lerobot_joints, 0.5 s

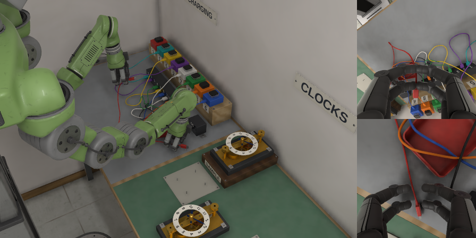R joints -26 36 7 46 154 109 137, 550 72 810, -9 14 -99, 84 54 0, 18, tips 18 -17 131, 18 17 130, -18 18 131, -18 -18 130. L joints 22 -29 84 66 118 158 -27, 444 316 1006, 12 -7 -99, 49 87 0, 0, tips 19 4 131, 18 -4 131, -18 -7 130, -18 7 130. Torso joints 754. Base. Camera 24 -906 1966, 36 64 -68, 87 -49 -1
{"right_j1.pos": -25.6, "right_j2.pos": 35.7, "right_j3.pos": 7.0, "right_j4.pos": 45.7, "right_j5.pos": 154.3, "right_j6.pos": 108.8, "right_j7.pos": 137.5, "right_grip.pos": 15, "right_thumb_x.pos": 18.1, "right_thumb_y.pos": -17.2, "right_thumb_z.pos": 130.8, "right_index_x.pos": 18.4, "right_index_y.pos": 17.2, "right_index_z.pos": 130.3, "right_middle_x.pos": -18.4, "right_middle_y.pos": 17.7, "right_middle_z.pos": 130.6, "right_ring_x.pos": -18.4, "right_ring_y.pos": -17.9, "right_ring_z.pos": 130.5, "left_j1.pos": 22.0, "left_j2.pos": -28.7, "left_j3.pos": 84.4, "left_j4.pos": 65.9, "left_j5.pos": 118.3, "left_j6.pos": 157.9, "left_j7.pos": -26.6, "left_grip.pos": 0, "left_thumb_x.pos": 18.8, "left_thumb_y.pos": 4.4, "left_thumb_z.pos": 130.7, "left_index_x.pos": 18.4, "left_index_y.pos": -4.3, "left_index_z.pos": 131.3, "left_middle_x.pos": -18.4, "left_middle_y.pos": -7.3, "left_middle_z.pos": 129.8, "left_ring_x.pos": -18.4, "left_ring_y.pos": 7.2, "left_ring_z.pos": 129.7, "t1.pos": 753.5, "forward.pos": 0.0, "left.pos": 0.0, "turn_left.pos": 0.0}

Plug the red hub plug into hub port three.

{"right_j1.pos": -25.5, "right_j2.pos": 36.6, "right_j3.pos": 5.7, "right_j4.pos": 44.6, "right_j5.pos": 155.8, "right_j6.pos": 106.3, "right_j7.pos": 139.4, "right_grip.pos": 15, "right_thumb_x.pos": 18.1, "right_thumb_y.pos": -16.8, "right_thumb_z.pos": 131.0, "right_index_x.pos": 18.4, "right_index_y.pos": 17.1, "right_index_z.pos": 130.1, "right_middle_x.pos": -18.4, "right_middle_y.pos": 17.8, "right_middle_z.pos": 130.5, "right_ring_x.pos": -18.4, "right_ring_y.pos": -17.9, "right_ring_z.pos": 130.4, "left_j1.pos": 22.0, "left_j2.pos": -28.7, "left_j3.pos": 84.4, "left_j4.pos": 65.9, "left_j5.pos": 118.3, "left_j6.pos": 157.9, "left_j7.pos": -26.7, "left_grip.pos": 0, "left_thumb_x.pos": 18.7, "left_thumb_y.pos": -19.1, "left_thumb_z.pos": 109.2, "left_index_x.pos": 18.4, "left_index_y.pos": 30.7, "left_index_z.pos": 95.4, "left_middle_x.pos": -18.4, "left_middle_y.pos": 24.2, "left_middle_z.pos": 99.3, "left_ring_x.pos": -18.4, "left_ring_y.pos": -24.1, "left_ring_z.pos": 99.3, "t1.pos": 753.6, "forward.pos": 0.1, "left.pos": 0.1, "turn_left.pos": 0.0}
